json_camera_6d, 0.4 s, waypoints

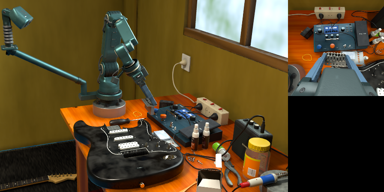R 26 10 1457, 47 76 46, 29 36 -89, 63. Camera 1359, 3 -94 -34
{"arm": {"position": [0.026, 0.010, 1.457], "rotation": [0.835, -0.548, 0.058, 0.295, 0.356, -0.887], "gripper": 0.063}}

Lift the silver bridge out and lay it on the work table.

{"arm": {"position": [0.028, 0.056, 1.506], "rotation": [0.752, -0.641, 0.154, 0.441, 0.317, -0.840], "gripper": 0.053}}
